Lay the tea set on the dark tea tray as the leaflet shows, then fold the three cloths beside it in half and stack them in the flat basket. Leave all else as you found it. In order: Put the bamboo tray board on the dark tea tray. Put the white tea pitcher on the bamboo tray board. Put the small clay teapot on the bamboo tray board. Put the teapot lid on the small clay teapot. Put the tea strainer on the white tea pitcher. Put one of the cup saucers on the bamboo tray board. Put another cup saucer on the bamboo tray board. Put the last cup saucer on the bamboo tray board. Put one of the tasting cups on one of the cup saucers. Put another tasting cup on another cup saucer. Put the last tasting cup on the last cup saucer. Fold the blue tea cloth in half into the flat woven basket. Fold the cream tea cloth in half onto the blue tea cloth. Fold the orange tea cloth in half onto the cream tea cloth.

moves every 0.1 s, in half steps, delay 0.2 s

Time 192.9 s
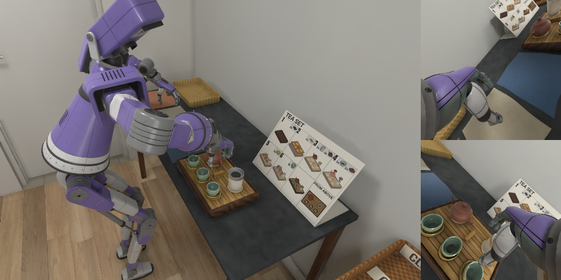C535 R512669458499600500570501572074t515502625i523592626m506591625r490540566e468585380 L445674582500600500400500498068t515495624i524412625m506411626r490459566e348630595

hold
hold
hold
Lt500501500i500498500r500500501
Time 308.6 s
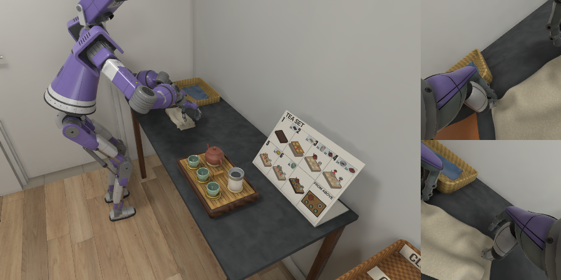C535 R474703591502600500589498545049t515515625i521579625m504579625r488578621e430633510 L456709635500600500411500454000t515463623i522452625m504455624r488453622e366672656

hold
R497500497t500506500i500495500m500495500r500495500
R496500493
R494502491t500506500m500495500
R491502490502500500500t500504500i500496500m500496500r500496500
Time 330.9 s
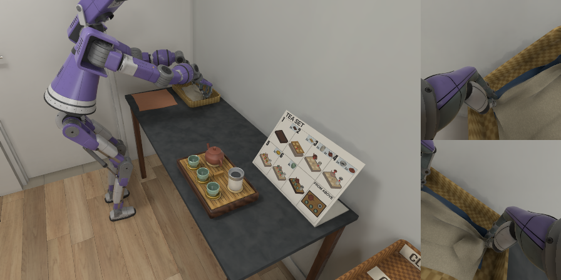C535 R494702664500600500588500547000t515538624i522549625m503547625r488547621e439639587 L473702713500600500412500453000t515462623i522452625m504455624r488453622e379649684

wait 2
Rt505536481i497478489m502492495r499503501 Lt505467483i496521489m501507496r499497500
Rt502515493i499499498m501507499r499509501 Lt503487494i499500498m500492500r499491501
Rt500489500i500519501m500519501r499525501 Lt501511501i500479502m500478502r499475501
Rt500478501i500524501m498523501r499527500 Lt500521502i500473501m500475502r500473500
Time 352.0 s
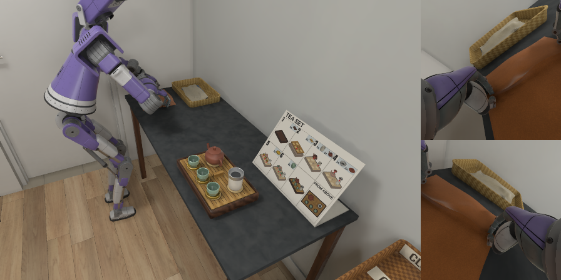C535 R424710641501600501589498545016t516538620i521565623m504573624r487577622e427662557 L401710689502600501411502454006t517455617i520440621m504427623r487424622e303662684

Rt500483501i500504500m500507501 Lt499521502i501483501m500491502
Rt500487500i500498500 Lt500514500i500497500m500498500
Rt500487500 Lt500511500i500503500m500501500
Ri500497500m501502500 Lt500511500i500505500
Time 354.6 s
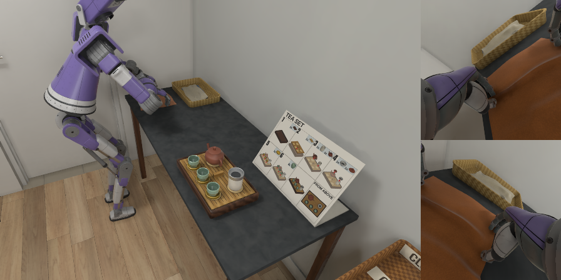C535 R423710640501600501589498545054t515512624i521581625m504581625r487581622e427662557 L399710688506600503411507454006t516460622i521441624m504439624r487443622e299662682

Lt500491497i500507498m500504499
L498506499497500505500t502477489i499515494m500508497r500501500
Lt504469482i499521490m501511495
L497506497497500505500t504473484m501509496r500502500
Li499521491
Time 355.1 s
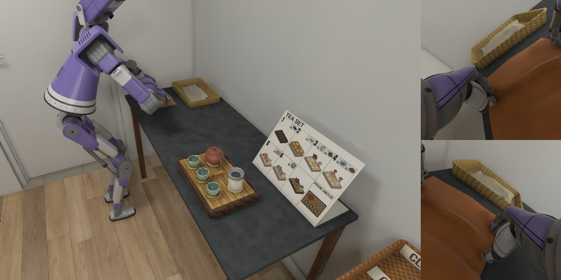C535 R423710640501600501589498545054t515512624i521581625m504581625r487581622e427662557 L400710688505600502411505454000t516455620i521442624m504443623r487443622e300662683

Lt504474484m500508497r500502500
Rt500493501 Lt503473484i498522490
Lt503473484m500508497r500502500
Li497523490m500508497
Lt505473484i499524490r500502500
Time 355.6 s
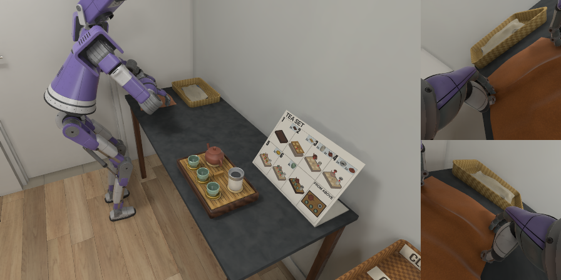C535 R423710640501600501589498545054t515512624i521581625m504581625r487581622e427662557 L399710688504600502411504454000t517454620i522442624m504446623r487445622e300662683

Rt500493500 Lt505472483i499525489m501508496
Lm501509496r500502500
Lt504471483i496525488
Lt504472483
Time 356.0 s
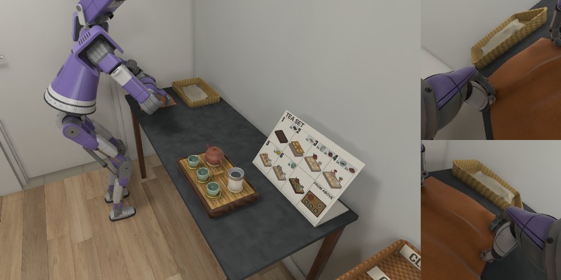C535 R423710640501600501589498545054t515512625i521581625m504581625r487581622e427662557 L399710688504600502411504454000t517453620i523442625m504447623r487447622e300661683

hold
Lt504472483i497526488m500510496r500501500
hold
Rt500493499
Lt505471482i498527487
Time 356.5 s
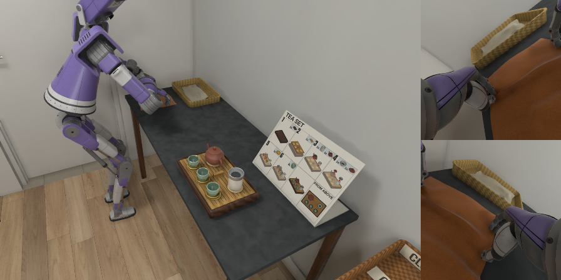C535 R423710640501600501589498545054t515512625i521581625m504581625r487581622e427662557 L400710688504600502411504454000t517452620i522442626m504447624r487449622e300662683

Li498528487m502510495r500501500
hold
Lt504470482
L496510499
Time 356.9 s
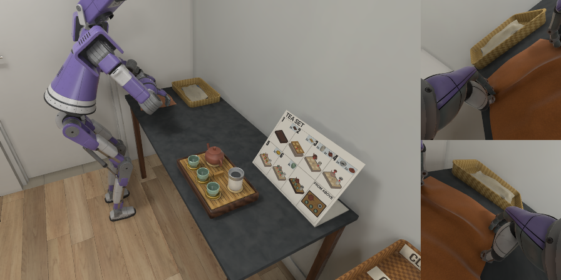C535 R423710640501600501589498545054t515512624i521581625m504581625r487581622e427662557 L400710688504600502411504454000t516452621i522442626m503447624r487450622e300662683

hold
Lt504470481i497528486m501511494r500501500
Rt500494501
hold
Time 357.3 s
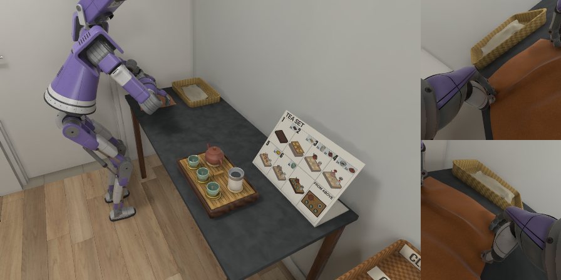C535 R423710640501600501589498545055t515512624i521581625m504581625r487581622e427662557 L400710688504600501411504454000t516452621i522442626m504447624r487451622e300661683

Li497529486
Rt499494500
hold
Lt505470481
hold
Rt499494500
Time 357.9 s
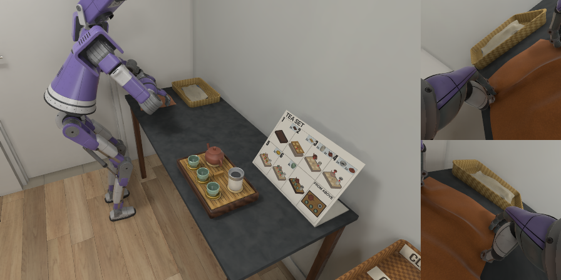C535 R423710640501600501589498545054t515512625i521581625m504581625r487581622e427662557 L400710688504600501411505454000t516452621i522442627m504447624r487451622e300662683

hold
Rt499495500
hold
hold
hold
hold
hold
hold
hold
Rt500495500
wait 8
Rt500497500i500499500r500499500
Rt500503500i500495500m500496501r500495500
Rt500504500
Rt500504500i500495500m500495500r500495500
Rt500505500i500495500m500494500r500495500
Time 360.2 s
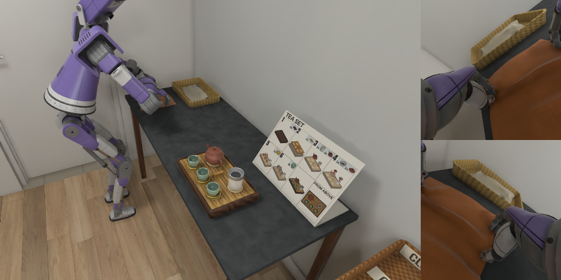C535 R423710640501600501589499545051t515513624i521579625m504579625r487579622e427662557 L400710688504600501411505454000t515451620i523442627m504447625r487451622e300661683

Ri500495500r500495500
Ri500495500m500495500r500495500
Rt500505500i500495500m500494500r500494500
Ri500495500r500494500
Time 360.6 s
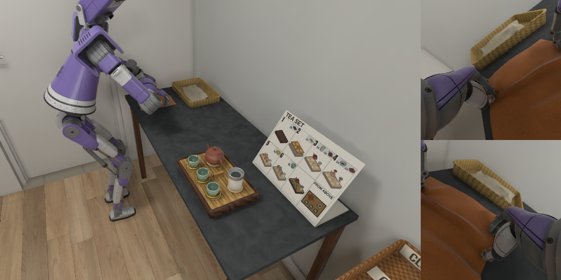C535 R423710640501600501589499545044t515515624i521573625m504574626r487573622e427662557 L400710687504600501411505454000t515451620i523442627m504447625r487451622e300662683

Rt500506500i500495500m500494500r500494500
Ri500495500m500494500r500494500
Rt500507500i500495500m500494500r500494500
Rt500502500i500495500m500494500r500494500
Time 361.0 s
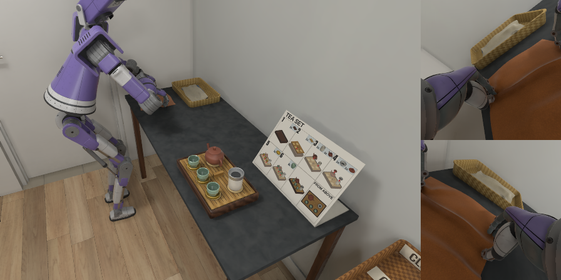C535 R423710640501600501589499545038t515515625i521567625m504568626r487566622e427662557 L400710687504600501411505454000t515451620i523442627m504447625r487451622e300661683

R502504500i500495500m500493499r500494500
Ri500495500m501493499r500494500
Ri500495500m501499499r500494500
Ri500495500r500494500
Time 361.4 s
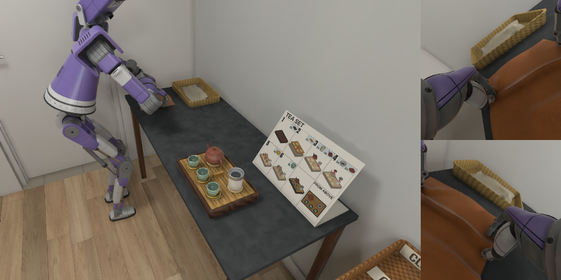C535 R423710640501600501589499545032t515515625i521561626m503562626r487558622e427662557 L400710688504600501411505454000t515451620i523442627m504447625r487451622e300661683

R500506500i500494500m500503500r500494500
Ri500494500r500494499
Ri500493499r500495499
R500504500i500492498
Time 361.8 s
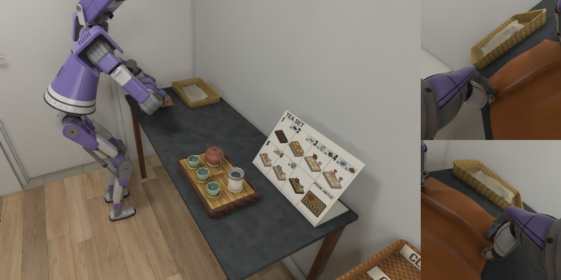C535 R423710640501600501589499545029t515515625i521556626m504563625r487552622e427662557 L400710687504600501411505454000t515450620i523442627m504447625r487451622e300661683

Rt500510499i499495498m500499499r500503500
Rt502527495i499489496m500494498
R502506500t504541487i498483491m500490496
Rt505547481i498479488m500488495r500501500
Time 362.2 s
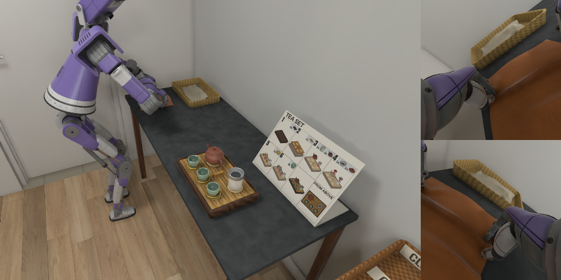C535 R423710640501600501589499545024t515516625i521548624m504562625r487549621e427662557 L400710687504600501411505454000t515450620i523442627m504447625r487451622e300661683

R502502501t504537482i497480488m500489496r500497500
Ri497479488r500496500
R502504501t505535483m500495500
R500504500t506535482i497477487m501495499
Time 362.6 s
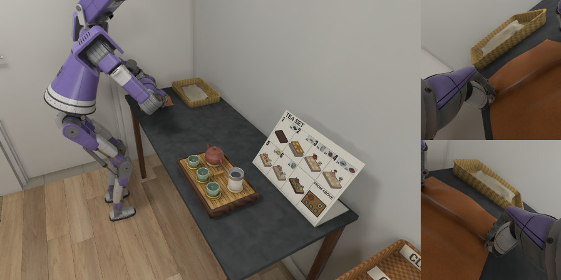C535 R423710640501600501589499545000t515533622i520545623m504550620r487551621e427662557 L400710687504600501411505454000t515450620i523442627m504447625r487451622e300661683

Rt506536482m501495499
Rt506537481m501494498
R500506500m500493498
hold
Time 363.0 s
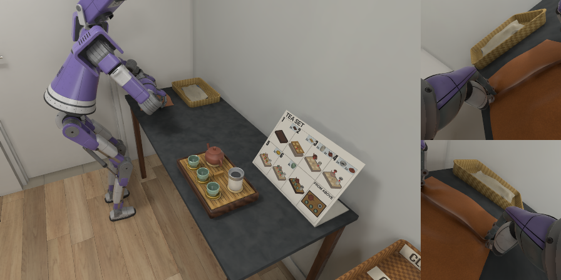C535 R423710640501600501589498545000t514535622i521546624m505548622r487547621e427662557 L400710687504600501411505454000t515450620i523442627m504447625r487451622e300661683

Rt506537480m500493497
Rt506538480
R500504500
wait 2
Rm501493496
R502506500
hold
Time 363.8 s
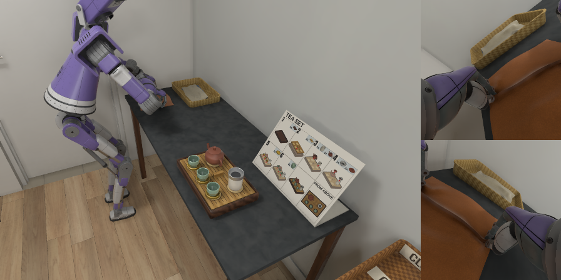C535 R422710640501600501589498545000t514536623i521547624m504547622r487547621e426662557 L399710687504600501411504454000t515451620i523443627m504447625r487451622e300661683

hold
R500504500
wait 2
R502502500 L496508501
R502500500 L496504501499500504500
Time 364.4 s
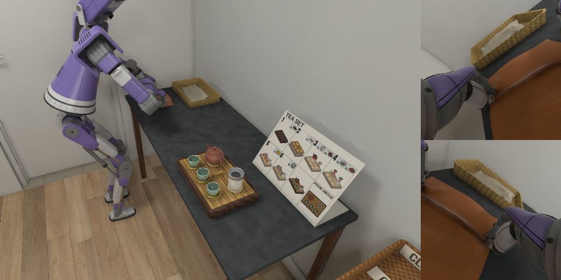C535 R422710640501600501589498545000t514536623i521547624m507547622r487547621e426662557 L399710687504600501411504454000t515451620i523443626m504447625r487451622e300661683

R502494500 L498500500
R500488500 L498496500
R500484502 L498490500
R500484502 L498486500500502502500
R500486502 L500486502
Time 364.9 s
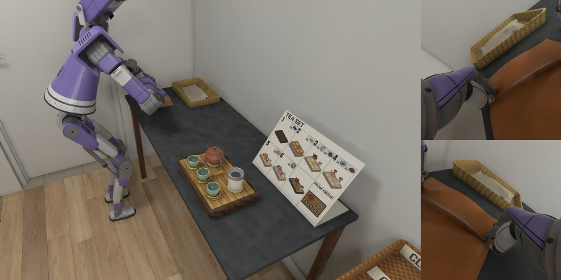C535 R423709640501600501589498545000t514536623i521547624m507547622r487547621e427662556 L399709687503600501411503454000t515451620i523443626m504446625r487451622e301661684

R500488500 L500486500
R500490500 L500488500
R500492500 L500492500
R500494500 L500496500
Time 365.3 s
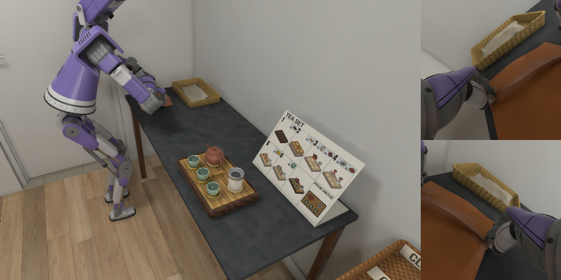C535 R423706640501600501589498546000t514536623i521547624m507547622r487547621e427662557 L399706687502600501411502455000t515451620i523443626m504446625r487451622e301660685

R500496500 L500496500500500502500
hold
hold
hold
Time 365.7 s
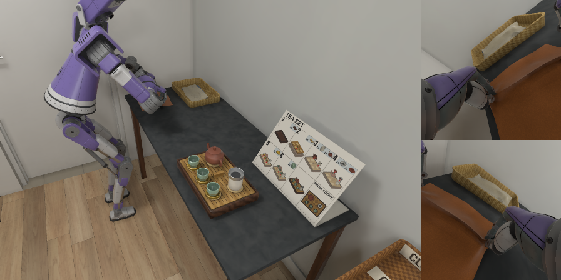C535 R423704640501600501589498545000t514536623i521547624m507547622r487547621e428661557 L399705687501600501411502455000t515451620i523443626m504446625r487451622e301660686

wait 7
R500496500 L500496500
R500492500 L500492500
R502486501498500499500 L502486501
R502480501 L502482501
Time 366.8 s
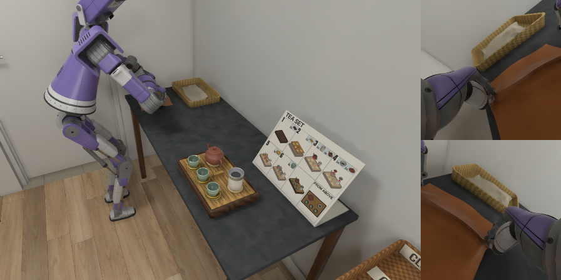C535 R423704640501600501589498545000t514536623i521547625m507547622r487547621e428661557 L399704687501600501411502455000t515451620i523443626m504446625r487451622e301660686

R505474503500500500500 L502476501
R505470503e512488507 L502470501
R507468502e515486509 L507466502
R507468502 L507468502500498500500
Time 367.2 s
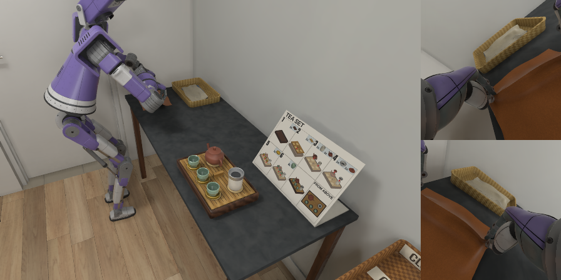C535 R424699640502600501589498545000t514536623i521547625m507547622r487547621e429661559 L399700688501600501411502455000t515451620i523443626m504446625r487451622e302660687

R509466502 L507468502
R509466504 L509466504
R512468505 L511468503
R514468505 L513468503
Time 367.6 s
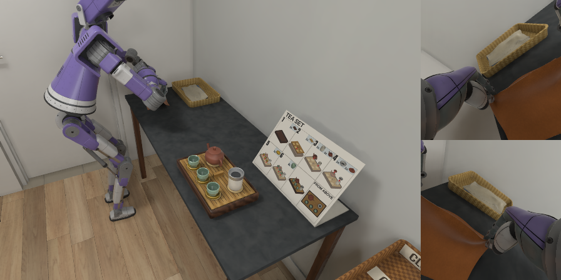C535 R425691641502600501589498545000t514536623i521547625m507547622r487547621e431658560 L401692688501600501411502454000t515451620i523443626m504446625r487451622e305659689

R516468504 L516468504
R516470506 L516468504
R518472506 L516470504
R517470504e516482508 L517470504
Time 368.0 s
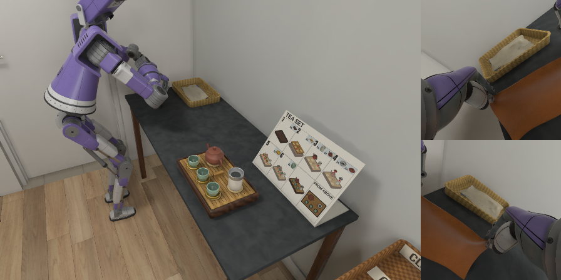C535 R428685642502600501589498545000t514536623i521547625m507547622r487547621e433656562 L404685689501600501411502454000t515451620i523443626m504446625r487451622e310659692

R517470504 L518472506
R520470505 L518470506
R520470505 L518470506
R518474506 L519472503
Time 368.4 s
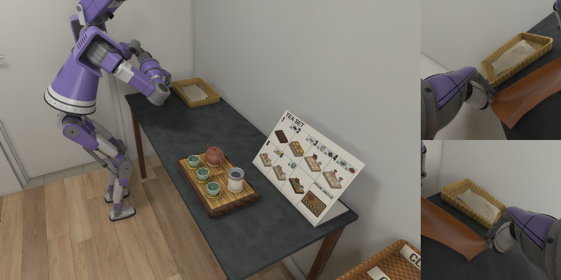C535 R433677643502600501589498546000t514536623i521547625m507547622r487547621e437652564 L408678690501600501411502454000t515451620i523443626m504446625r487451622e318659695

R520474505 L522472505500500498500
R524474506 L524474506
R528478505 L524478506
R528482505 L526480506
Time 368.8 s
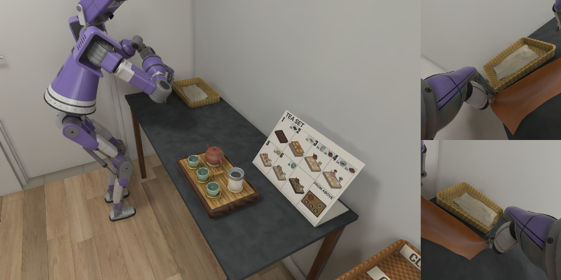C535 R436672644502600501589498546000t514536623i521547625m507547622r487547621e438650565 L412673691502600501411502454000t515451620i523443626m504446625r487451622e323659697

R531484507 L531484507
R532486506 L532484506
R532488506 L531486507
R531488507 L531488507
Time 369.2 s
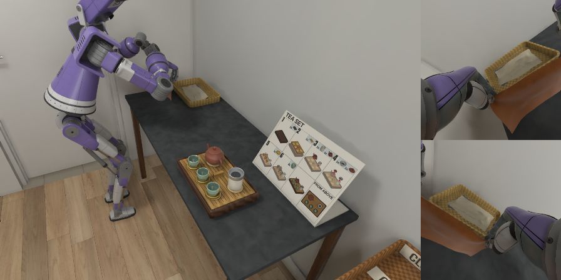C535 R443668645502600500589498545000t514536623i521547625m507547622r487547621e440647566 L418669692502600501411502454000t515451620i523443626m504446625r487451622e331658698

R531488507e510482500 L530490505
R532488506 L532488506
R532488504 L532488506
R528490505 L528490505
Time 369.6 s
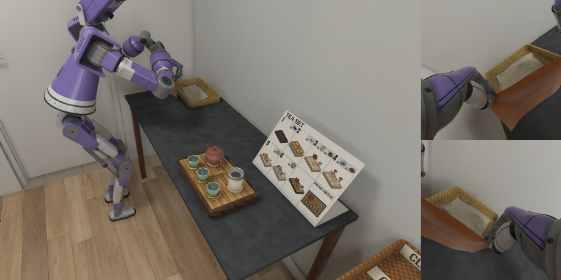C535 R451665647502600500589498545000t514536623i521547625m507547622r487547621e443643565 L426666694502600501411502454000t515451620i523443626m504446625r487451622e341657698

R526490506 L526490504
R524492504 L522490505
R517494502 L517494504
R513496503 L515496502
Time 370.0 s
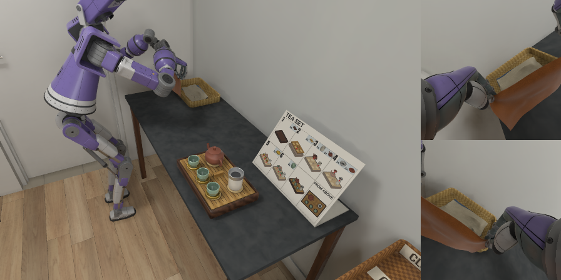C535 R456664648502600500589498545000t514536623i521547625m507547622r487547621e444641566 L431664695502600501411502455000t515451620i523443626m504446625r487451622e346656698

R511496501 L511496501
R506496500 L507496502
R504498501
L500500500
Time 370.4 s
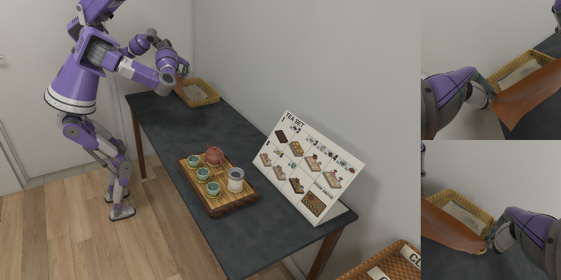C535 R459662648502600500589498546000t514536623i521547625m507547622r487547621e444640566 L434663695502600501411502454000t515451620i523443626m504446625r487451622e350655698

R500500500
hold
hold
hold
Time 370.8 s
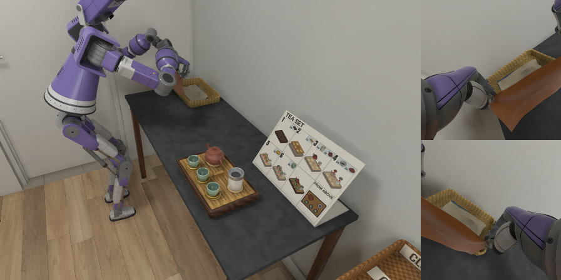C535 R459662648502600500589498545000t514536623i521547625m507547622r487547621e445640566 L434663695502600501411502454000t515451620i523443626m504446625r487451622e350655698

hold
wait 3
R502500501 L504500501
R507500504500500498500 L509500504
R512500505 L514500507502500500500
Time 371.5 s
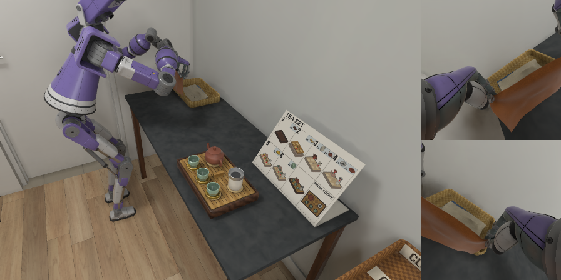C535 R459662648502600500589498545000t514536623i521547625m507547622r487547621e445640566 L434663695502600501411502454000t515451620i523443626m504446625r487451622e350655698

R516500508501500498500 L519500512501500498500
R523500511503500497500 L526500514501500496500
R526500512503498497500 L531502515501498496500
R528502514501498496500 L534502514503498497500
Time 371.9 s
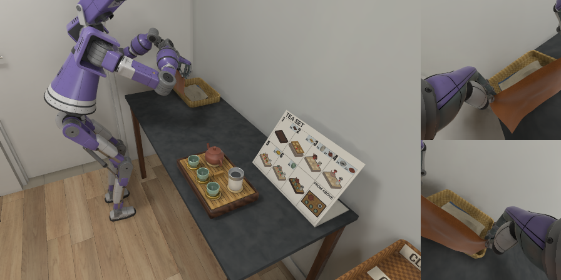C535 R462663650503600501589497545000t514536623i521547625m507547622r487547621e445639566 L438663697503600502411503454000t515451620i523443626m504446625r487451622e352655698

R528502514501500496500 L535500516503500497500
R528502514503500495500 L535500518503500495500
R528500514e505490503 L535500518503498495500
R530500513503498495500 L535500518503498495500
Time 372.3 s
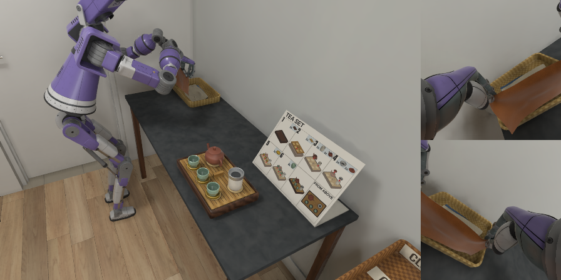C535 R469663653506600502589493546000t514536623i521547625m507547622r487547621e445638568 L446663701506600503411507454000t515451620i523443626m504446625r487451622e357653697

R530500513 L535500518503500495500
R528502514503500495500 L533502517503500495500
R531502515503500495500 L535500518
R530502513503500495500 L535500518503498495500
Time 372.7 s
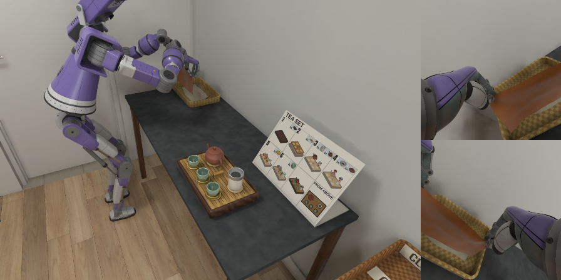C535 R475663656509600504588491547000t514536623i521547625m507547622r487547621e446637569 L453663704508600505412509454000t515451620i523443626m504446625r487451622e361652696

R530500513 L535500516503498495500
R528500514503498495500 L533502518503500495500
R528500514503498495500 L535500518503500495500
R530500513503500495500 L535500518503498495500
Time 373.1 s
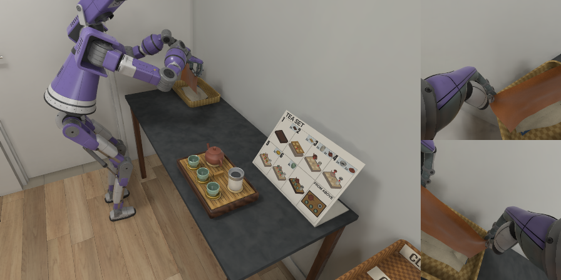C535 R482663659512599506587487547000t514536623i521547625m507547622r487547621e446636571 L462663709511599507413513453000t515451620i523443626m504447625r487451622e367650695

R530500513503500495500 L533500518503498495500
R528502514 L533500517503500495500
R528502512503500497500 L533502517503500495500
R525500510503500495500 L531500517
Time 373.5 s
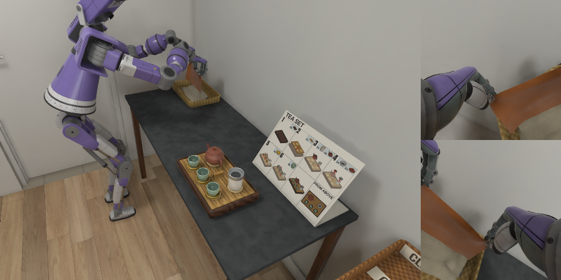C535 R488663662515599507587484547000t514536623i521547625m507547622r487547621e446635573 L469663712514599508413516453000t515451620i523443626m504447625r487451622e371648693

R523500509503498495500 L526500514501498498500
R518500508 L521500511503498495500
R516500508501500498500 L519502510
R514500507 L515500509
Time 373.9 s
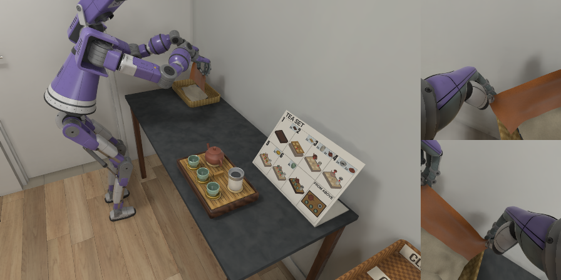C535 R493664664517598509586481547000t514536623i521547625m507547622r487547621e445634576 L475663715516598509414519452000t515451620i523443626m504446625r487451622e376645692

R511500503501500498500 L512498507
R509502502 L510500506501500498500
Re504492499
R502500500 L502500501
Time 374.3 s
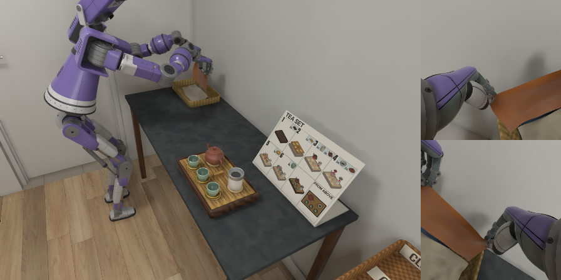C535 R496663666518598510586479547000t514536623i521547625m507547622r487547621e445634577 L479663716517598510414520452000t515451620i523443626m504446625r487451622e378644691

L500500502
hold
hold
hold
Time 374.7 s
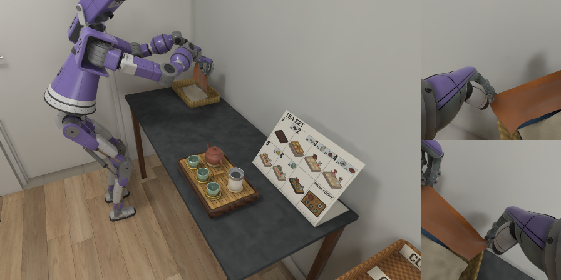C535 R497664666518598510586479547000t514536623i521547625m507547622r487547621e446632577 L479663717518598510414521453000t515451620i523443626m504446625r487451622e378643691

hold
hold
hold
hold
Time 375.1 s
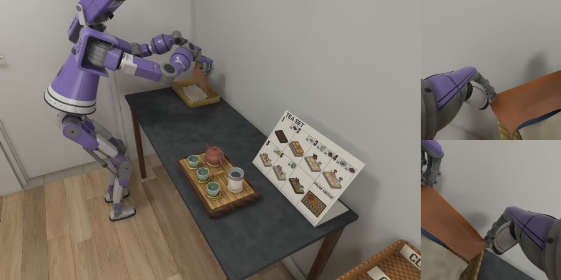C535 R497664666518598510586479547000t514536623i521547625m507547622r487547621e446632577 L479663717518598510414521453000t515451620i523443626m504446625r487451622e378643691

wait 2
R500504498 L500504500
R500506498 L498508500
R500510498 L498516499
R500514498 L498518499
R500518498 L498522499
R498518499 L498522499
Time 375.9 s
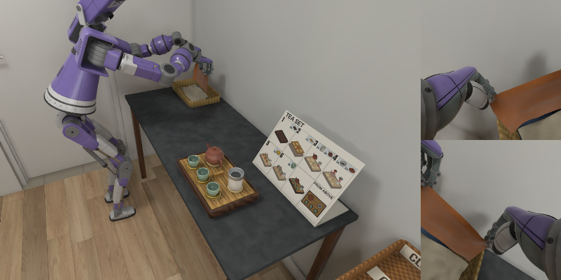C535 R497665666518598510586479547000t514536623i521547625m507547622r487547621e445633577 L479666716518598510414521453000t515451620i523443626m504446625r487451622e378645690

R496516499 L495522497
R493514498 L490520494
R491514496 L486516493e483510506
R490512494 L484512492
